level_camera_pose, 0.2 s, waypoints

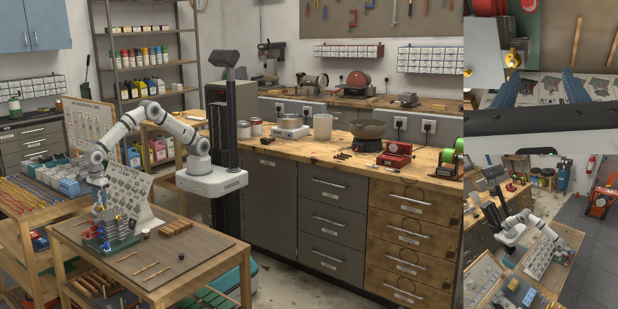R -666 772 1867, 0 100 0, -79 0 61, 59. Base. Camera 954, -1 29 96, 100 5 0
R334693717500600500421500561059 B500500500

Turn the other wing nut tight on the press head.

R335693710501600500409501540060
